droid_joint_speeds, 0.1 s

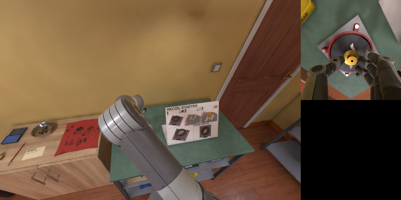R joints -66 48 -42 98 21 60 107, 519 318 91, -2 -5 -100, -42 -90 6, 37, tips 0 -30 176, 30 26 177, 0 30 178, -30 25 177. Torso joints 795. Base. Camera 23 169 851, 74 10 -66, 14 -99 0

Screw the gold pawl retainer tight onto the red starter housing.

[0.27, -0.23, 0.50, 0.11, -0.42, -0.39, -1.57, 0.73, 0.000, 0.000, 0.000, 0.000, 0.009, -0.001, 0.000, 0.000, 0.000, 0.000, 0.011, -0.001, 0.000, 0.000, 0.000, 0.00]
